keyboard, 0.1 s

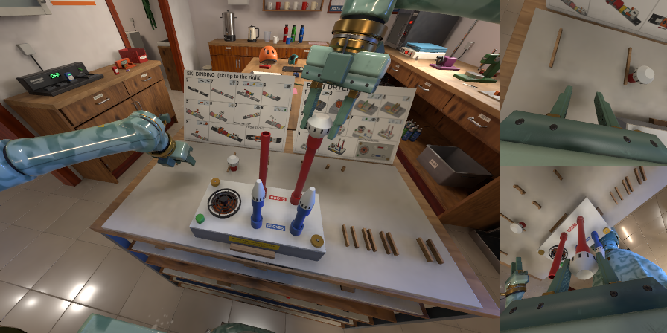R 131 167 281, -17 97 -19, 76 0 -65, 44. L -223 385 424, 9 87 49, 98 0 -18, 42. Base. Camera 493, 0 70 72, 100 0 0

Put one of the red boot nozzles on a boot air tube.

R> f3 x10
